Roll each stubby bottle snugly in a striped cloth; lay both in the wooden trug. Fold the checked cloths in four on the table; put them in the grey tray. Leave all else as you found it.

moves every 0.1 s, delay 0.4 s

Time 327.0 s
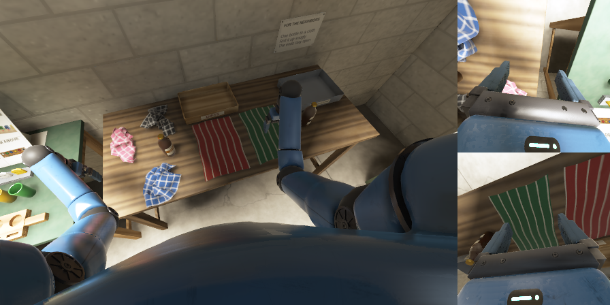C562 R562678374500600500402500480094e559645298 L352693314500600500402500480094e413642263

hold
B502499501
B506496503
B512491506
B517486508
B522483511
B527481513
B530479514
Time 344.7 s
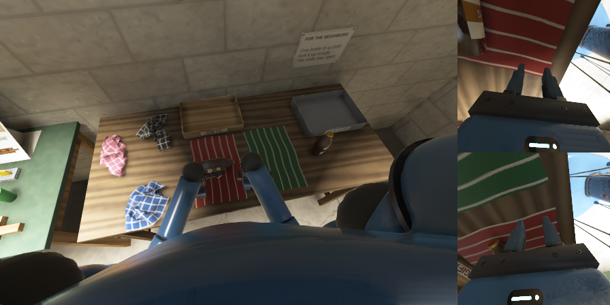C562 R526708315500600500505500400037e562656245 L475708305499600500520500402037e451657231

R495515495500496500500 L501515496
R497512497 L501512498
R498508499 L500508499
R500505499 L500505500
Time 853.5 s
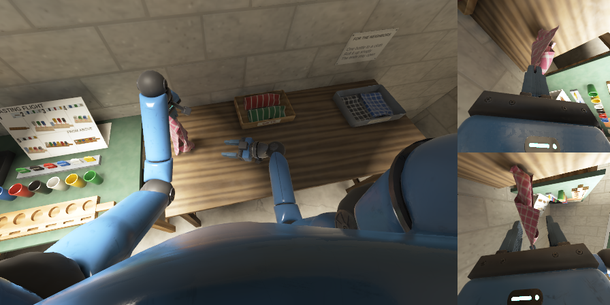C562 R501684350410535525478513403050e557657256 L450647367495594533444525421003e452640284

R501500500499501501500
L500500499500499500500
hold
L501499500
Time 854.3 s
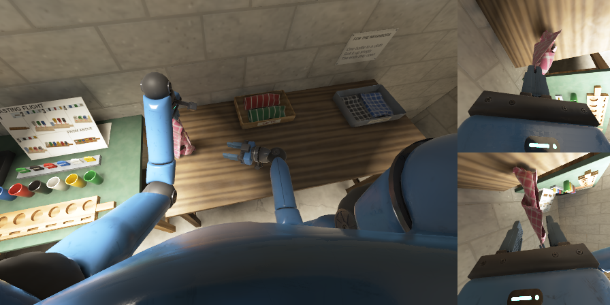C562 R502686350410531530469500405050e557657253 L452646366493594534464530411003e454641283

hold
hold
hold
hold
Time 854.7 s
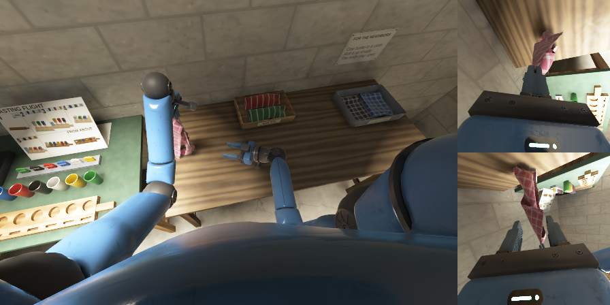C562 R502686350410531530469500405050e557657253 L453646366493594534464530411003e454641284

hold
hold
hold
hold
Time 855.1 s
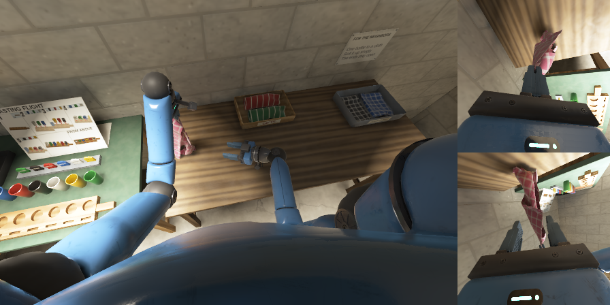C562 R502686350410531530469500405050e557657253 L453646366493594534464530411003e454641284

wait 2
R496500500500502500500
R492499500500504499500
R486498500500507499500
R479497499500509498497
R474497499500511497500
R471496499500513497500
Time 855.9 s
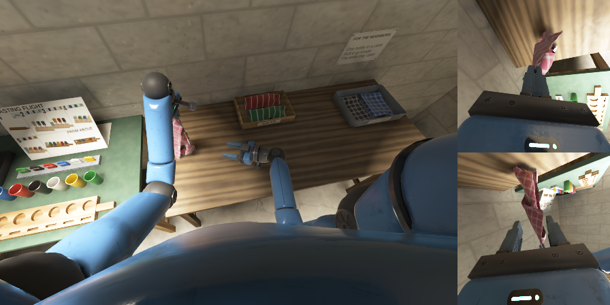C562 R502686350410531531468500405050e557657253 L453646366493594534464530411003e454641284

R471496499500514497500
R471496500501514497500
R474496500501513498500
R476496499500512498500
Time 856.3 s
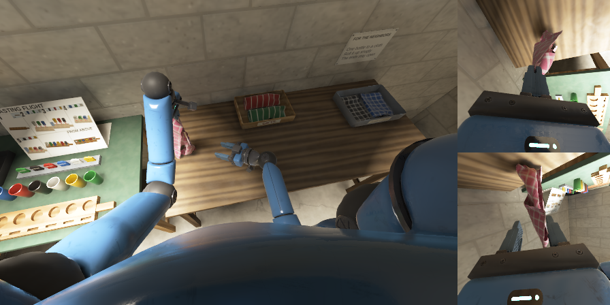C562 R493685350416534542456501410050e558656247 L453646366493594534464530411003e454641284

R477497500500511498500
R476497502500510498497
R478499504500509498500
R482502508501507499500
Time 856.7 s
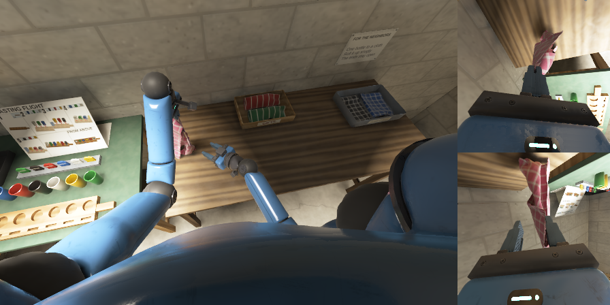C562 R480684350428537559438504422047e562656246 L453646366493594534464530411003e454641284

R485505511
R488506513500501500500
R490507513 L500500500
R490508513
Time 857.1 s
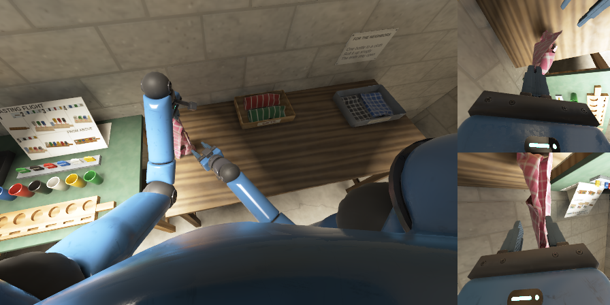C562 R470683350439539569427507432047e559656251 L453646366493594534464530411003e454641284

R490507513
R491506512
R492505509
R495503506
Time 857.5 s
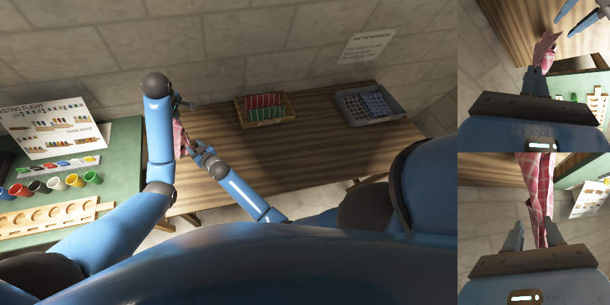C562 R464685356441539571425507434044e554656257 L453646366493594534464530411003e454641284

R498501503
hold
hold
R500499499500500500496
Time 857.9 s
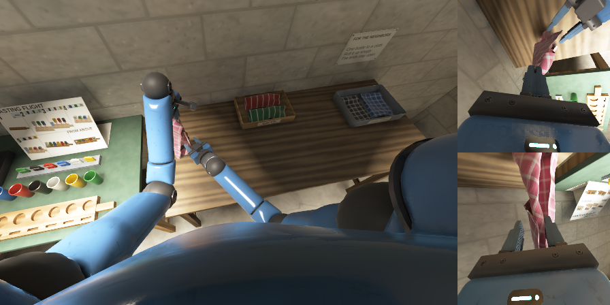C562 R459688361442539571425507434044e549656262 L453646366493594534464530411003e454641283

hold
R500500500
hold
hold
hold
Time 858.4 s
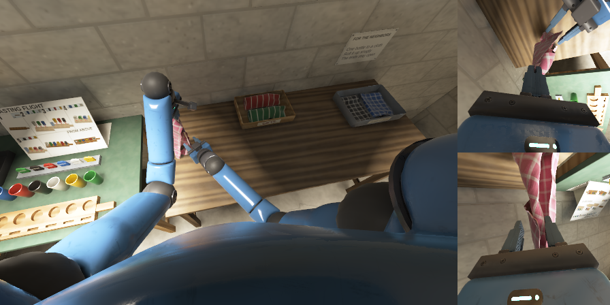C562 R459689362441539571425507434044e548656263 L452646366493594534464530411003e454641284

R500499500500500500493
hold
R500500500
R500500500500500500493
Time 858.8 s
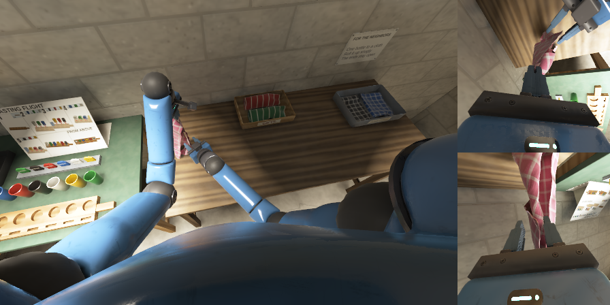C562 R459689362442539571425507434040e548656263 L453646366493594534464530411003e454641284

hold
R500500500500500500493
hold
R501499500500500500495
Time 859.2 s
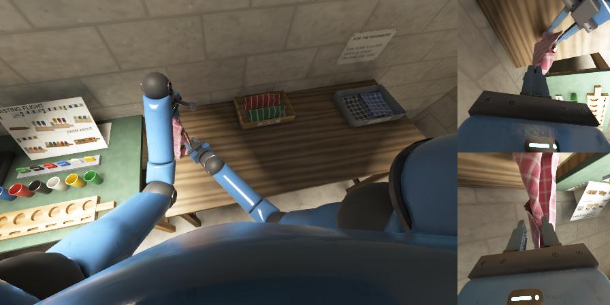C562 R459689362442539571425507434027e548656263 L453646366493594534464530411003e454641284

hold
R500500499
R500500499500500500495
hold
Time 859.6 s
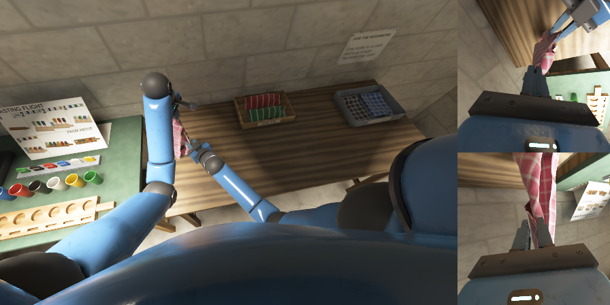C562 R459689362442539571425507434014e548656263 L453646366493594534464530411003e454641284

R500500500500500500497
hold
hold
hold
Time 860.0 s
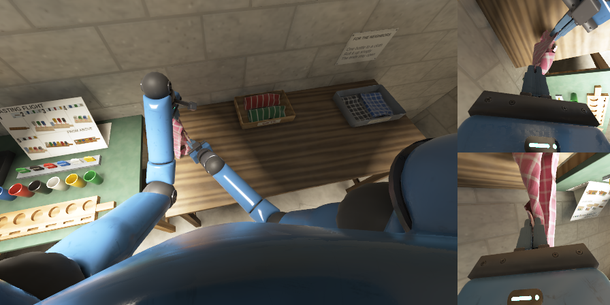C562 R459689362442539571425507434007e548656263 L453646366493594534464530411003e454641284

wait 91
R503498500500500498500 L501499499500501500500
R506496500501499497500 L502499499500502501500
R510492499502498494500 L503500498501505502500
R515489499503498491500 L505500497501507503500
R518486500504497490500 L506500497501508504500
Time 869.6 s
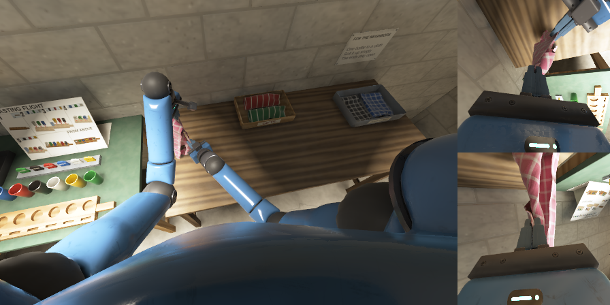C562 R459689362442539571425508434007e548656263 L453646366493594534464530411003e454641284

R520484500505497488500 L507500497501508505500
R522484500505497487500 L507501497502509505500
R522484500505497487500 L507501497502510504500
R521485500505496487500 L507501498502510504500
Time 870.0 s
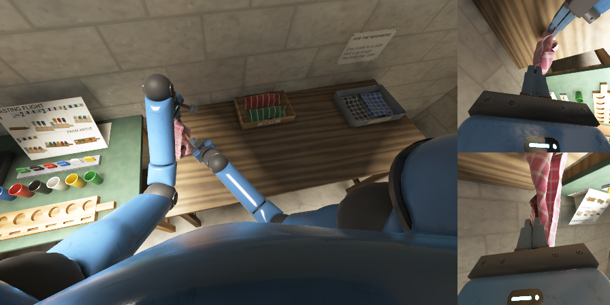C562 R464685362444543571428518433007e550656261 L454646365493593536456529415003e454641282

R521484500505496487500 L507501498502509505500
R521484501505497488500 L507501497502509505500
R521484500505497488500 L507501497501510504500
R522484500505497487500 L508501497501510504500
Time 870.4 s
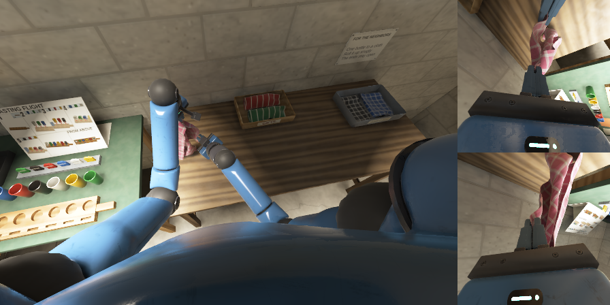C562 R474678362449548572437537431007e553656258 L457647364492592539442528423003e456643280

R521484500504497487500 L508501497501509505500
R520483500503497488500 L509502496501509505500
R520483500502496488500 L510503496500509504500
R520483499501496488500 L511503496500509504500
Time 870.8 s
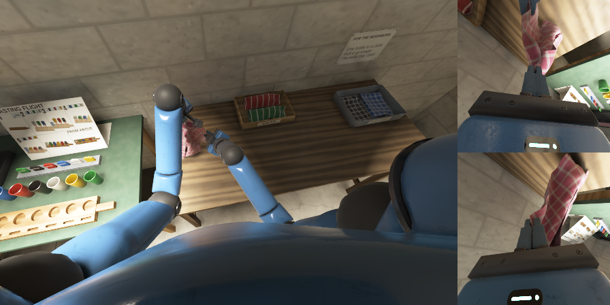C562 R483671362455552573450553431007e555657256 L460647363491590543430525433003e457645277

R519482499500497488500 L512503495499508504500
R520482499500497488500 L512503494499508504500
R520482499500497488500 L512504495499509504500
R520482499500497488500 L511503495499509504500
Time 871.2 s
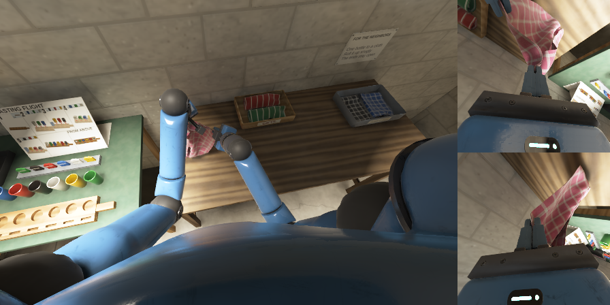C562 R493663362461557572465564431006e556657255 L465648362491589544419520444003e459646274

R519482500500497488500 L511503495499509505500
R519482500500497488500 L512503495500509505500
R520482499500496488500 L512504495499508504500
R520482499500496488500 L512504494499508504500
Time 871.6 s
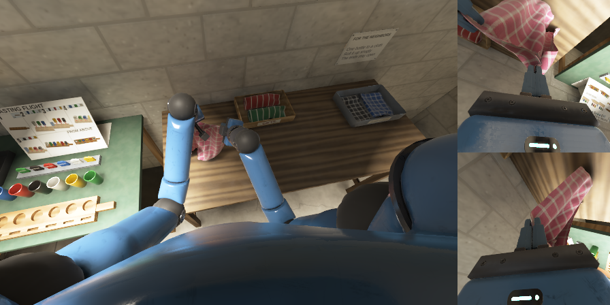C562 R502655361468563571481569430006e555656258 L470650360491589544412514455003e460647272

R520483499500497488500 L511503494499509504500
R518484499500497489500 L510503495499508504500
R515486499500498490500 L508503496499506503500
R512489500500499493500 L504503497499504503500
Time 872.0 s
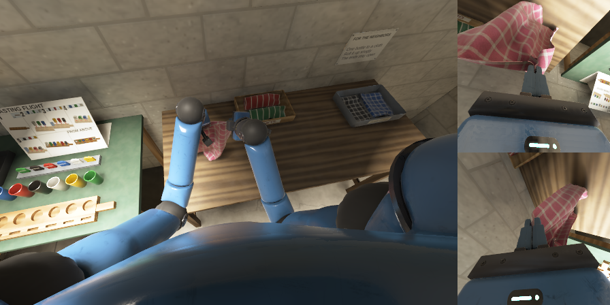C562 R511647361476568569498571429006e553656263 L475652357491589544406507467003e462648270

R508492500500499496500 L501502498500502503500
L498503499500500502504
R504497500
L495503500499499502500
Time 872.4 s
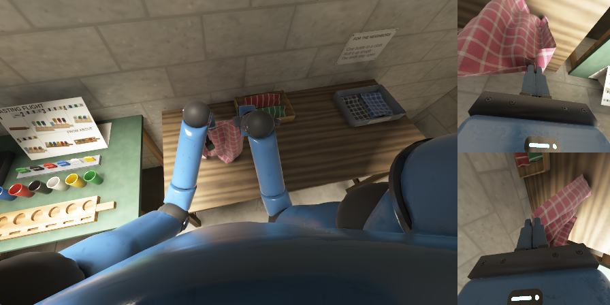C562 R517641361484571568513570430006e550655268 L480653355493589545402503479004e464648269

hold
hold
hold
R502497500
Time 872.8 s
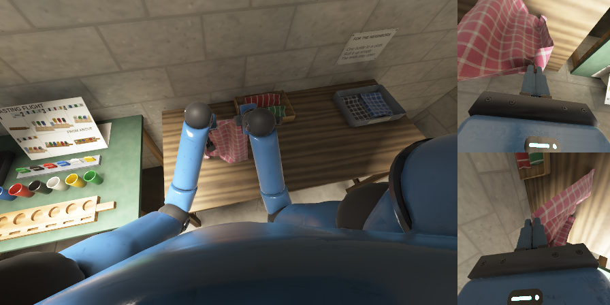C562 R518640361485572568515569430006e550655270 L482653355493589546402502481004e464648268

hold
hold
hold
hold
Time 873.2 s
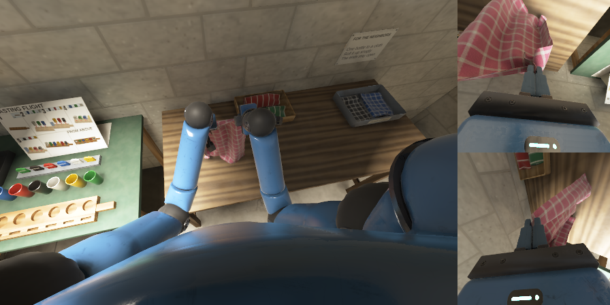C562 R518640361485572568515569430006e550655269 L482653355493589545402502481005e464648268

hold
hold
hold
hold
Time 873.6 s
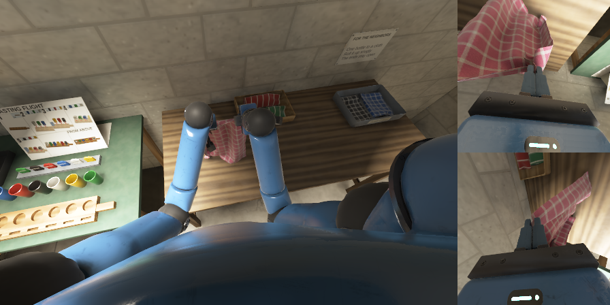C562 R518640361485572568515569430006e550655270 L482653355493589545402502481005e464648268

hold
hold
hold
hold
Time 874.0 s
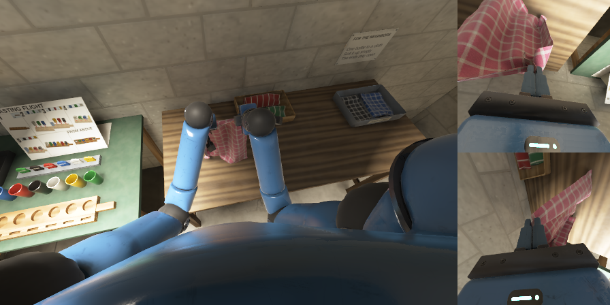C562 R518640361485572568515569430006e550655270 L482653355493589545402502481005e464648268

hold
hold
hold
hold
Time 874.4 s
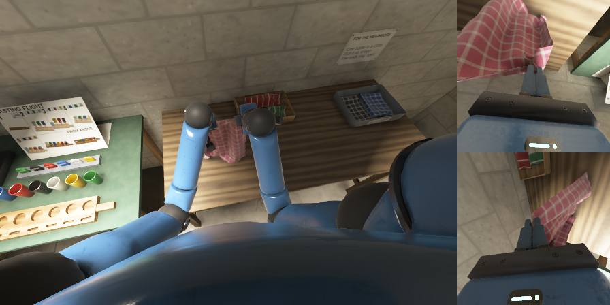C562 R518640361485572568515569430006e550655270 L482653355493589545402502481005e464648268

hold
hold
hold
hold
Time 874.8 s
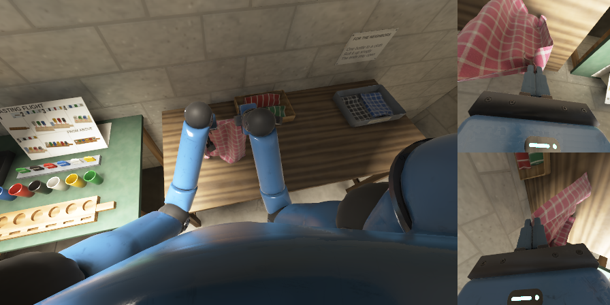C562 R518640361485572568515569430006e550655270 L482653355493589545402502481005e464648268

hold
L497505500
L499509500498499501500
L503513501497499501500
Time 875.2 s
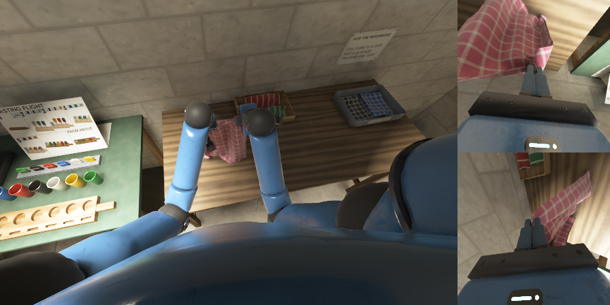C562 R518640361485572568515569430006e550655270 L482653355493589545402502481005e464648268

L506517502
L508519503497499501500
L507519502497499501510
L505516501498499501505
L502513500498499502515
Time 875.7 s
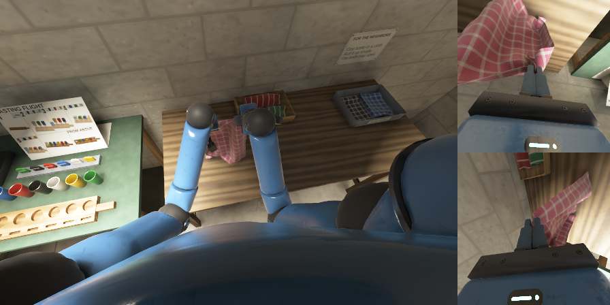C562 R518640361485572568515569430007e550655270 L483655356493590544402502481005e465648268

L501509501
L501502501500499500515
L499500498
L496499496501500498527
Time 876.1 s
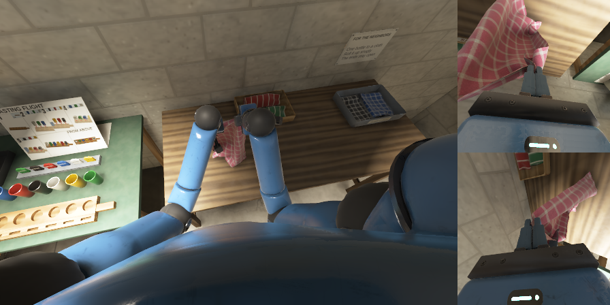C562 R519640361486572568515569430006e550655269 L488661356494591541402502481012e466648268

R500500500 L491497491502500496500
L485496487502500494507
L482496485503500493500
L481496484503501492503
